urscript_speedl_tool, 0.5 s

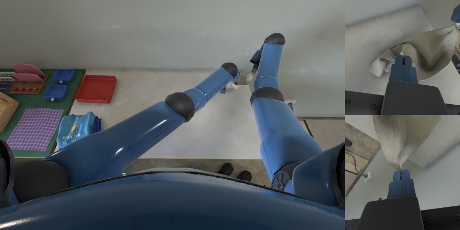R 489 619 630, 17 96 23, -74 -3 67, 2. L 327 610 580, 39 71 58, 83 0 -56, 2. Base. Camera 794, 0 88 47, 100 0 0

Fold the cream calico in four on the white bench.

speedl(in_tool([-0.006, 0.000, -0.023, 0.00, 0.00, 0.00]), a=5) # right
rq_move(246) # right
speedl(in_tool([0.016, 0.000, -0.015, 0.00, 0.00, 0.00]), a=5) # left
rq_move(245) # left
set_base([0.000, 0.000, 0.000])
